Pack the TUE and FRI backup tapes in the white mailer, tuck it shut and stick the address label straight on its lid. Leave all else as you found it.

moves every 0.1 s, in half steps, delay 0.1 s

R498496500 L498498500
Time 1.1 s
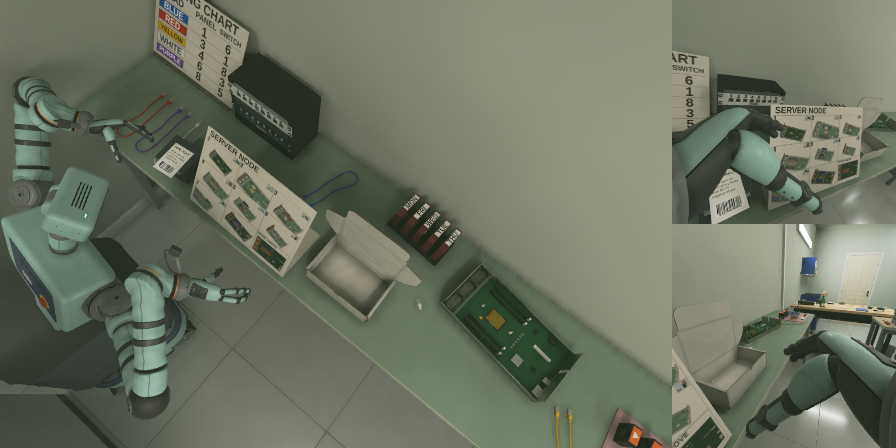C566 R464759316555568549577481439080t513490603i518589604m503590605e419774247 L392746402563551441433497426081t513510603i518411604m503411605e302762454

R496494498 L496494500
R494486498e486482495 L494486498e498492498
R494476496500500498500e473462490 L494476496e494480496
R492468495e473450488 L492468493502500498500e491470493
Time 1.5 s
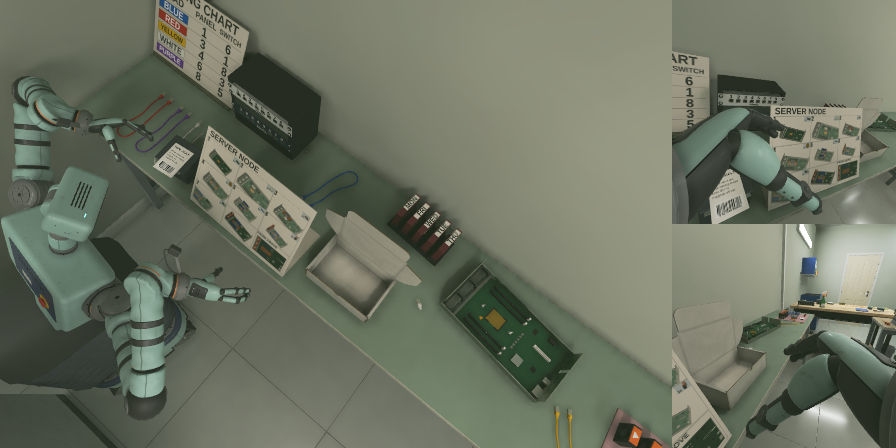C566 R463757316555568548577481439080t513490603i518589604m503590605e415770245 L392743402563551441433497426081t513510603i518411604m503411605e301759453

R492464495e479444488 L492464495e487464493
R496458498502500500500e481436491 L494458498e485458491
R498452500e480430493 L498452500e487454489
R496446500e482430495 L498448500e491452487
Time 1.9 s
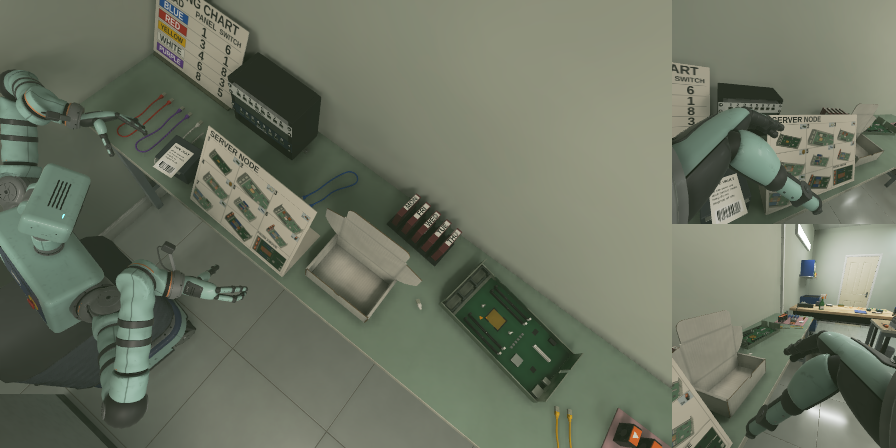C566 R463749315556567549577481438080t513490603i518589604m503590605e411760243 L390735401563551442433498426081t513510603i518411604m503411605e299752451

R496448500e488436495 L498450500e491456489
R498456500e492442496 L498456500500500498500e489458491
R498460500e494444494 L498460500e488460491
R498458498500500498500e494444494 L496458500e488458491
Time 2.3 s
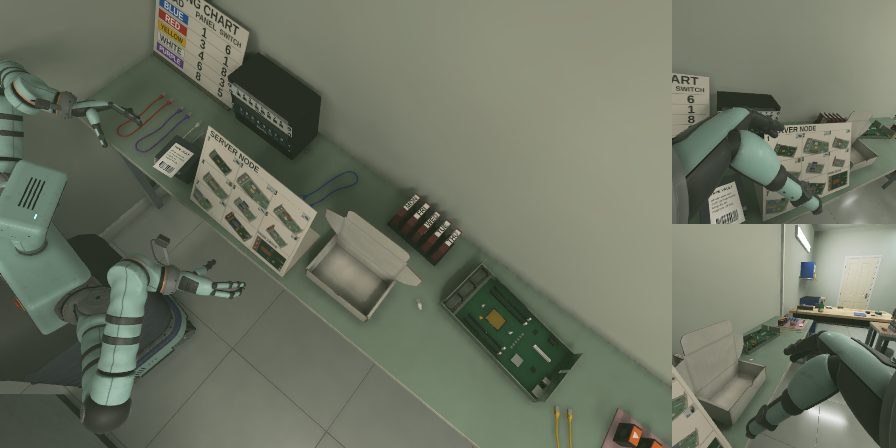C566 R462737315556567549577481438080t513490603i518589604m503590605e407743241 L391724401564550442433498426081t513510603i518411604m503411605e295739448

R498456498e496444496 L496456500e491456489
R496458500e498446496 L498460500e491458490
R498458500e498446498 L498460500e492458490
R498458500e498448498 L498460500e492458490
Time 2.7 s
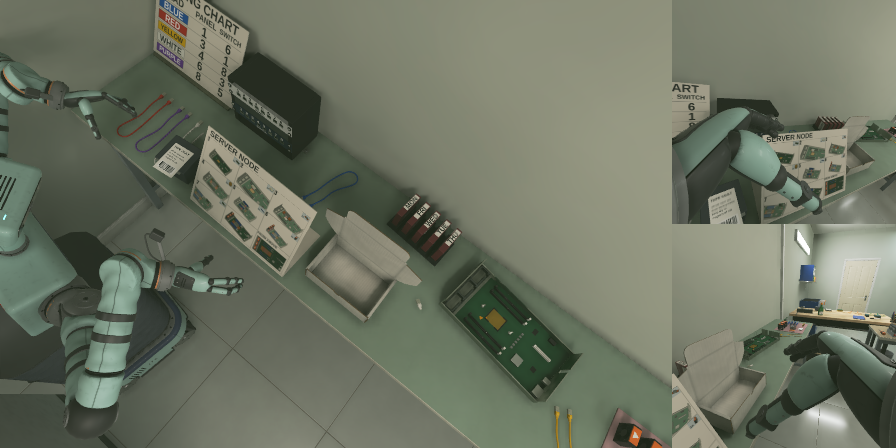C566 R462728315556567549576481438080t513490603i518589604m503590605e405730240 L390715401564550441433498426081t513510603i518411604m503411605e293730445

R498460500e500450498 L498460500e492460492
R498458500e500450498 L498458500e494460490
R498458500e498450498 L498458500e494458490
R498460500e498452498 L498460500e494460492
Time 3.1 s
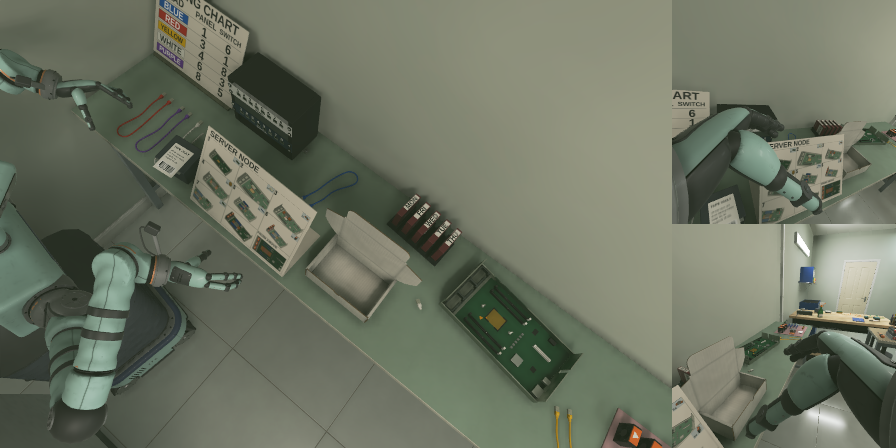C566 R462720315556567549576481438080t513490603i518589604m503590605e404719239 L391707401564550442433498426081t513510603i518411604m503411605e291720443

R498460500e498452498 L498460502e494462492
R498460500e498452498 L498460502e494462492
R498458500e494450500 L498458500e496460492
R498458498e492450500 L498460500e496462492
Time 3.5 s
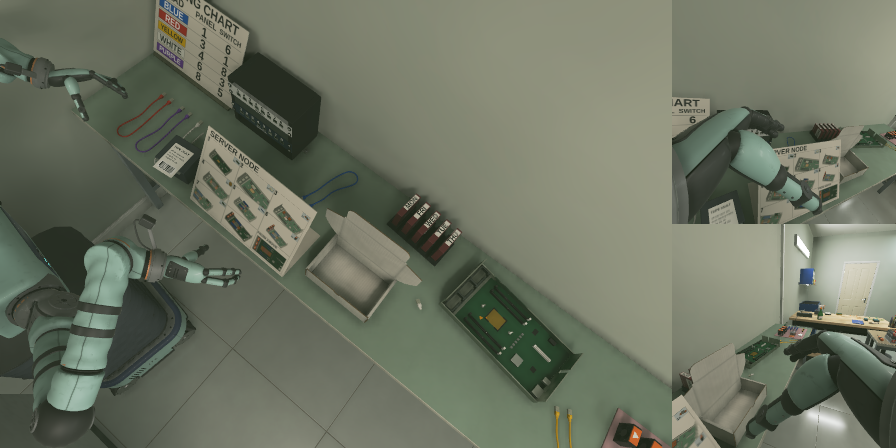C566 R463711315556567549576481438080t513490603i518589604m503590605e403708239 L391698401564550441433498426081t513510603i518411604m503411605e290711441

R496460498e494450500 L498462500e496462492
R496458500e492448500 L498460500e496460492
R498460500e492448502 L498460500e498462492
R498460500e490448502 L498460502e498462494
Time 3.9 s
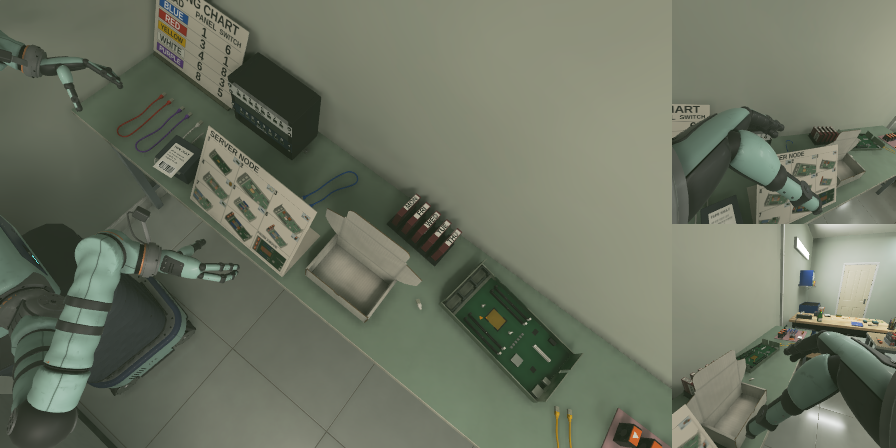C566 R463703315556567549576481438080t513490603i518589604m503590605e401697239 L391690401564550441433498426081t513510603i518411604m503411605e289703439

R498458500500500502500e488446502 L498458502e498462494
R498458500e488446504 L496458500500500502500e498462494
R498460500e488448502 L498462500e498462494
R498460500e488446502 L498460500e498462494
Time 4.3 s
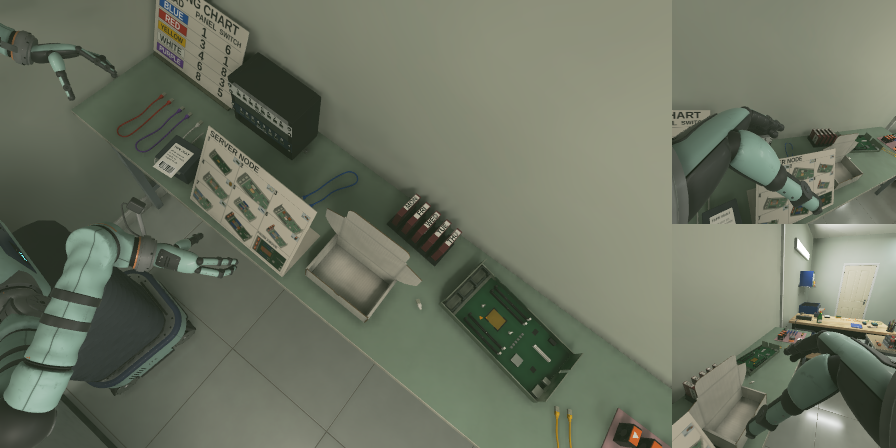C566 R463695316555568549577482438080t513490603i518589604m503590605e398685240 L391682401563551441433497426081t513510603i518411604m503411605e288694438

R498456500e486444504 L498456500e498462494
R498458500e488446504 L498460502e498464496
R498462500e488446504 L498462502e498464496
R498460502e486444504 L498460500e498462496
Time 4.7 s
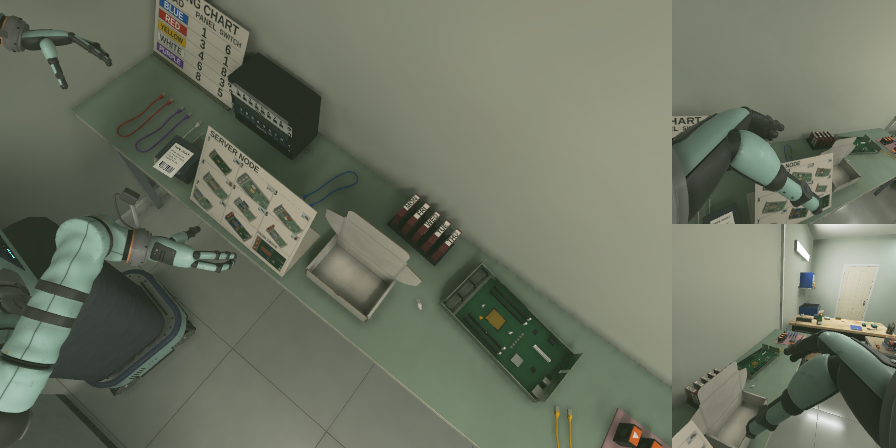C566 R463686316556567549576481438080t513490603i518589604m503590605e395672240 L391673402563551441433497426081t513510603i518411604m503411605e288686437

R498464500e488446504 L498464500e498464498
R498470500e490450504 L498472500498500500500e498468500
R498478500e490460504 L498478500e498476500
R498486500498498500500e490474504 L498486502
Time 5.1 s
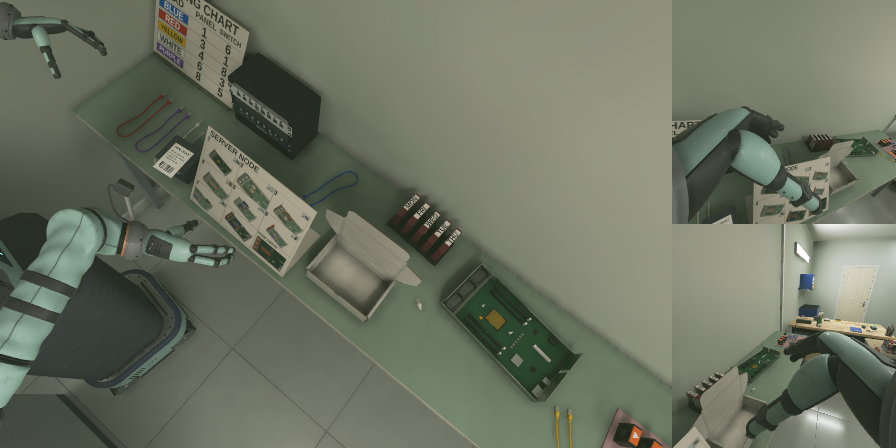C566 R464680316556567549577481438080t513490603i518589604m503590605e392662241 L392667402563550441433497426081t513510603i518411604m503411605e287679436

Re492490504
R498496500500500500500 L498496500
hold
hold
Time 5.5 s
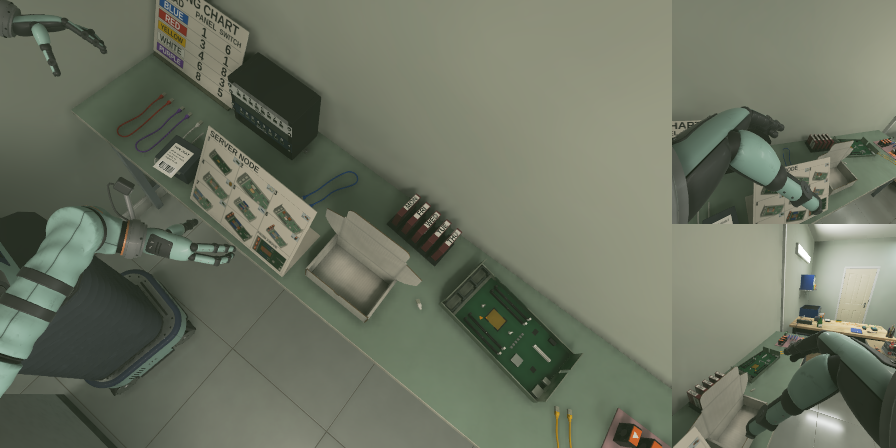C566 R464680316555568548577481439080t513490603i518589604m503590605e391660242 L392667402563550441433497426081t513510603i518411604m503411605e287679436

hold
E503502
E521516
E551538
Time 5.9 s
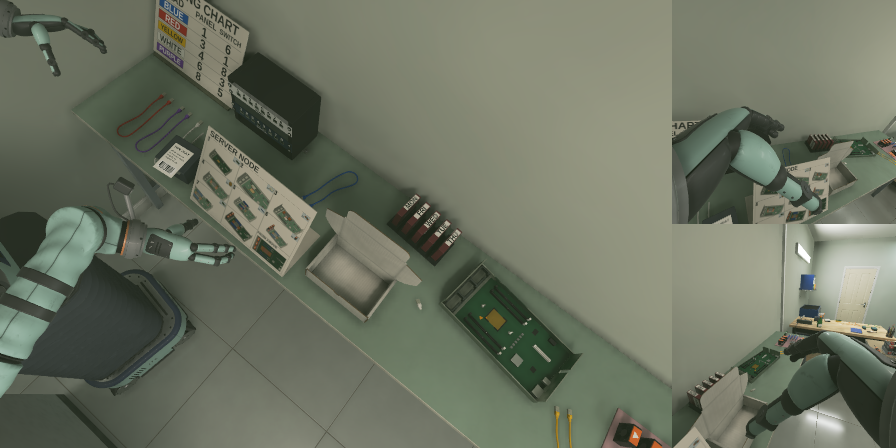C566 R464680316555568549577481439080t513490603i518589604m503590605e391660242 L392667402563550441433497426081t513510603i518411604m503411605e287678436

E584562
E606579
R496494499 E611583
E597573
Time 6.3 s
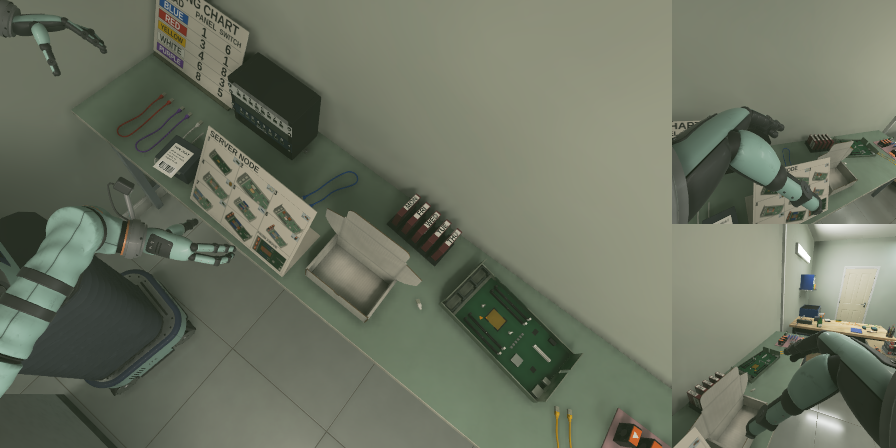C566 R464680316555568548577481439080t513490603i518589604m503590605e391660242 L392667402563550441433497426081t513510603i518411604m503411605e287678436

E566550
hold
hold
hold
